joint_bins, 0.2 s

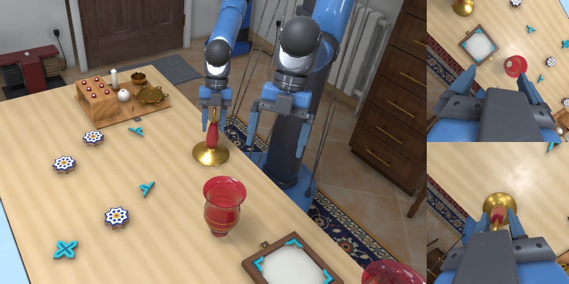R joints -46 9 78 4 -67 -13, 407 140 105, 18 29 -94, 84 -54 0, 42. L joints 30 13 111 -4 -104 9, 485 464 314, 26 22 -94, 64 -77 0, 94. Torso joints 815. Base. Camera 972 897 843, -46 -61 -64, -83 55 7

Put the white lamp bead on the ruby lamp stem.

129 122 146 128 116 128 115 128 128 128 128 128 128 255 128 128 128 128
